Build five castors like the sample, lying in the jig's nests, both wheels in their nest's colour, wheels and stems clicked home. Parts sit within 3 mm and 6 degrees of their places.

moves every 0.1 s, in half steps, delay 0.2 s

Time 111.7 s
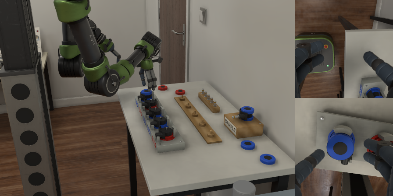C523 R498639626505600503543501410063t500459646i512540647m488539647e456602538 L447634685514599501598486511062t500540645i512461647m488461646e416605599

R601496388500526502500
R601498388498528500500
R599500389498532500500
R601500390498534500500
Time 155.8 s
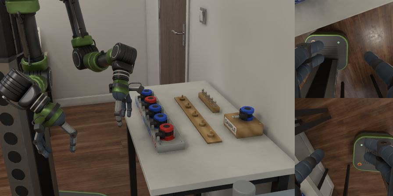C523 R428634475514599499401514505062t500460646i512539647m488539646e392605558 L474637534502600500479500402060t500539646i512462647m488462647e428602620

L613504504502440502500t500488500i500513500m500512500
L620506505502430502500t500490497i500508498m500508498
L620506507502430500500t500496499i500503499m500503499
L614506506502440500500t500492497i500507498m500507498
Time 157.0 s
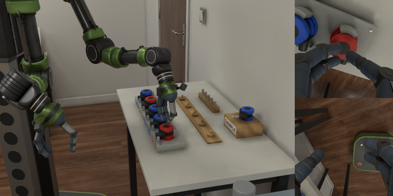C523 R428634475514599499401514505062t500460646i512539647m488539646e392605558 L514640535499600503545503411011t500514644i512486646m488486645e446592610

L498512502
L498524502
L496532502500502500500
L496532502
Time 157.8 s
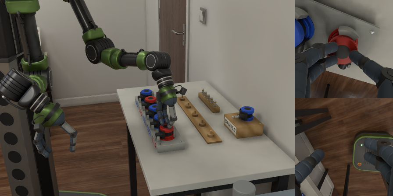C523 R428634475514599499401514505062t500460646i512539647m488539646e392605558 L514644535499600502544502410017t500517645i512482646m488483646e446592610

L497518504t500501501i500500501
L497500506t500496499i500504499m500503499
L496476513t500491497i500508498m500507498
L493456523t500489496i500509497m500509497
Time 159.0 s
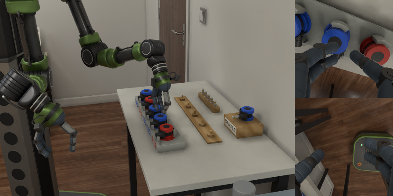C523 R428634475514599499401514505062t500460646i512539647m488539646e392605558 L510638554499600502544502410017t500518646i512483646m488484646e438600623

L499534504
L498532502
L498530502
L496534502
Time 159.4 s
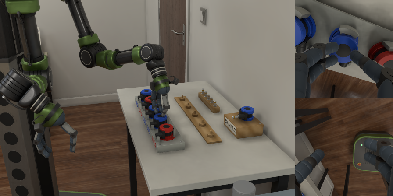C523 R428634475514599499401514505062t500460646i512539647m488539646e392605558 L510644558499600503544503410018t500518646i512483646m488484646e436601626

L497534504
L497530504t500502501m500500501
L497516504t500498500i500502500m500501500
L497500504t500493498i500506499m500505499
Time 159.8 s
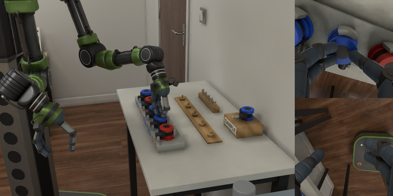C523 R428634475514599499401514505062t500460646i512539647m488539646e392605558 L510645558500600502544502410017t500517645i512482646m488483646e436601626

L495476511t500487495i500510497m500510497
L493454523i500510497
L486450550t500507503i500496502m500496502
L478468581
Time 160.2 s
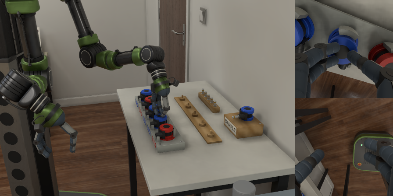C523 R429634474514599499401514505062t500460646i512539647m488539646e392605558 L510644558499600503544503410007t500511643i512487645m488487645e436602626

L475488602
L477498606
L482508581
L488516552i500499500
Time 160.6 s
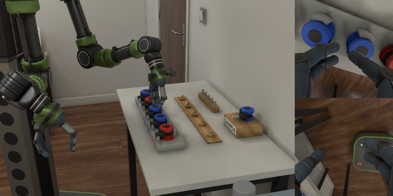C523 R428634475514599499401514505062t500460646i512539647m488539646e392605558 L507638570499600502544503410015t500516645i512484647m488484647e431604632

L493514523
L497508508
hold
hold
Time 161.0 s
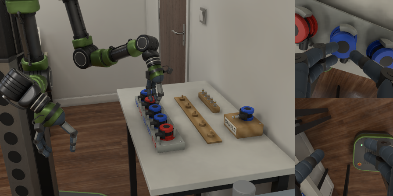C523 R428634475514599499401514505062t500460646i512539647m488539646e392605558 L505640581499600502544503410017t500518646i512483647m488483647e426606638

hold
L498514500500498500500
L498526500
L496534501
L498532500
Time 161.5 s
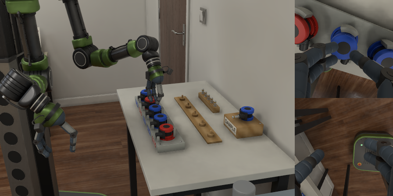C523 R428634475514599499401514505062t500460646i512539647m488539646e392605558 L505640582499600503544503410018t500518646i512483647m488483647e425606638

L498530500
L496536502
L497534504t500502501i500501500
L497532504t500503501
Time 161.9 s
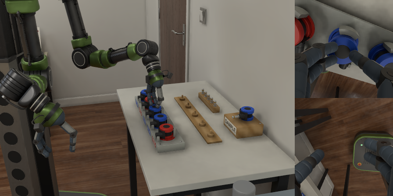C523 R428634475514599499401514505062t500460646i512539647m488539646e392605558 L505644581499600502545502411017t500517645i512482647m488483647e425606638

L497518504
L497500504t500499500i500502500m500502500
L495478511t500494498i500505498m500505498
L493456521t500489496i500509497m500509497
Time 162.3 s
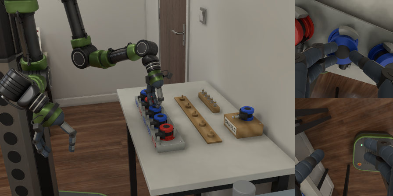C523 R428634475514599499401514505062t500460646i512539647m488539646e392605558 L505645581500600502545502411017t500517644i512482646m488483646e425606638

L486452550t500503502i500499501m500499501
L480468579t500506503m500496502
L475486602t500508503i500495502
L477496604
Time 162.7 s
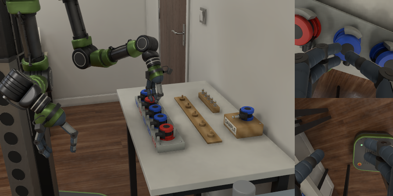C523 R429634475514599499401514505062t500460646i512539647m488539646e392605558 L504639585499600503545503411005t500510643i512488645m488489645e424606639

L482508581
L488520550
L495530523
L497534508
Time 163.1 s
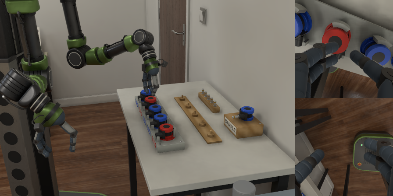C523 R428634475514599499401514505062t500460646i512539647m488539646e392605558 L501638602499600502545503411018t500518646i512483647m488484647e416607645

L498534502
L498532500
L498530500
L496534502
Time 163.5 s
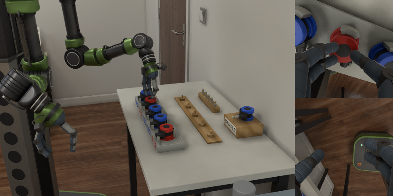C523 R428634475514599499401514505062t500460646i512539647m488539646e392605558 L500644605499600503545503411018t500518646i512483647m488484647e413608646

L496534502
L497532504
L497518504t500496499i500505499m500504499
L497500504t500490496i500509497m500509497
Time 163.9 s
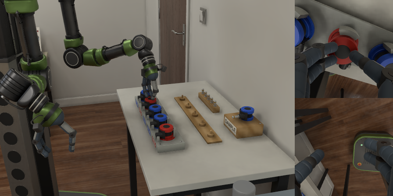C523 R428634475514599499401514505062t500460646i512539647m488539646e392605558 L500645605500600502545502411018t500517644i512482646m488483646e413607646

L495476509t500483493i500514495m500514495
L493454521t500486494
L488452548t500510505i500493503m500493503
L480468579
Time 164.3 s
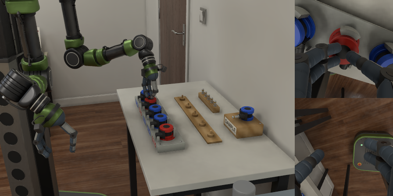C523 R429634475514599499401514505062t500460646i512539647m488539646e392605558 L500644605499600503545503411002t500509641i512490644m488490644e413608646

L474486600
L477496602
L482510579t500501500
L488520550
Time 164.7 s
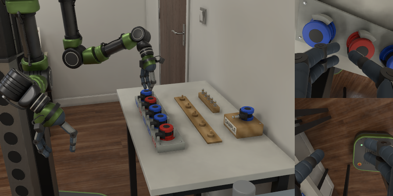C523 R428634475514599499401514505062t500460646i512539647m488539646e392605558 L497638617499600502545503411015t500517645i512485646m488485646e410608647

L493530523
L497532508
L498534502
L498532500
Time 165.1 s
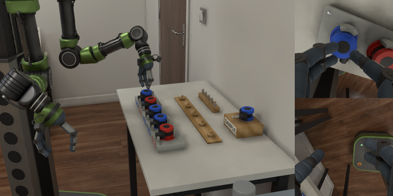C523 R428634475514599499401514505062t500460646i512539647m488539646e392605558 L495641628499600502545503411018t500518645i512483647m488483646e405607647

L498530500
L496534502
L496536502t500502501
L496530502
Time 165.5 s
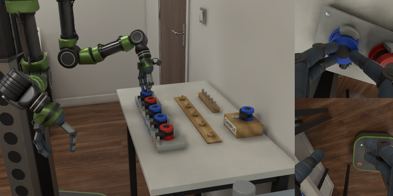C523 R428634475514599499401514505062t500460646i512539647m488539646e392605558 L495644628499600502545502411017t500517645i512482646m488483646e404607647

L496516502t500496499i500504499m500504499
L496500502t500490497i500509498m500509498
L496482502t500484493i500514495m500514495
L496466502t500486494m500511496
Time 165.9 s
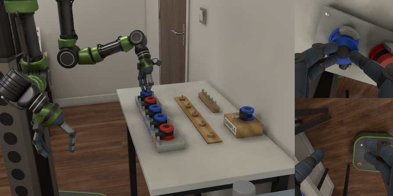C523 R428634475514599499401514505062t500460646i512539647m488539646e392605558 L495645628500600502545502411017t500517644i512482646m488483646e404607647

L498466500t500510504i500493502m500493502
Lm500489504
hold
Lt500505502
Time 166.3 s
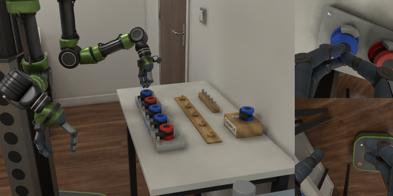C523 R429634475514599499401514505062t500460646i512539647m488539646e392605558 L495641628499600503545503411000t500505640i512493643m488493643e405608647

hold
hold
hold
hold
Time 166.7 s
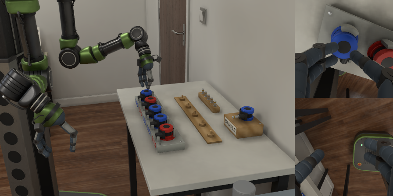C523 R428634475514599499401514505062t500460646i512539647m488539646e392605558 L495640628499600503545503411018t500518645i512483646m488483646e405608647

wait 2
L515500504500498500500t500498499m500501500
L537502509498494498500t500493498i500504499m500504499
L571502519498488496500t500497499i500501500m500501500
L600504528496482497500t500493498i500505499m500505499
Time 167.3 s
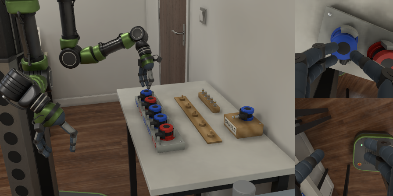C523 R428634475514599499401514505062t500460646i512539647m488539646e392605558 L497640628499600503545503411017t500517645i512483646m488483646e406608647

L621504533495476495500t500503501i500499501m500499501
L632506536493470493500
L634506535491464491500
L634504537491462489500
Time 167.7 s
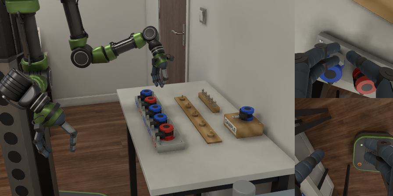C523 R428634475514599499401514505062t500460646i512539647m488539646e392605558 L515641633500600500555500417011t500513644i512485646m488486646e419607647

L634504535491462489500
L632504536493464489500
L629504534493468491500
L621504533495474493500
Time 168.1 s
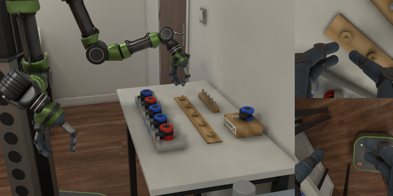C523 R428634475514599499401514505062t500460646i512539647m488539646e392605558 L540642639506600494573492432015t500517645i512484647m488485647e436604648

L598502528497482494500
L569500519497488494500
L536500510499494496500
hold
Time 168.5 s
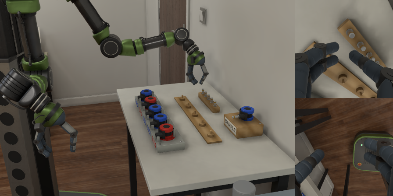C523 R429634475514599499401514505062t500460646i512539647m488539646e392605558 L561643644510599492582487444015t500517645i512484647m488485647e453597651

L500498500
hold
hold
L500514498t500502500i500498500m500498500
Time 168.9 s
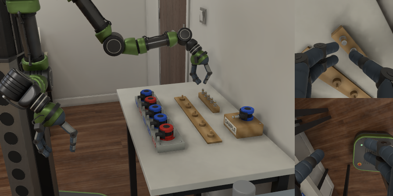C523 R428634475514599499401514505062t500460646i512539647m488539646e392605558 L564643645512599492583486445015t500517645i512484647m488485647e457595651

L501530496
L501542496m500498500
L503544496
L501540496
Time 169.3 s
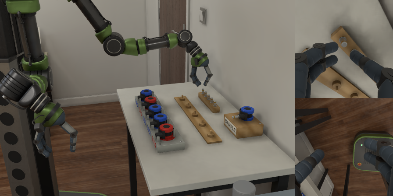C523 R428634475514599499401514505062t500460646i512539647m488539646e392605558 L564647645512599493583486445018t500518645i512483647m488483647e457595651

L501532496
L500520498
hold
hold
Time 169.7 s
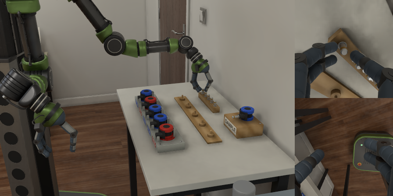C523 R428634475514599499401514505062t500460646i512539647m488539646e392605558 L565654644511599492583486445019t500518645i512482647m488482647e458594651

hold
Lt500492501i500506501
hold
Lt500494500i500506500
Li500505499
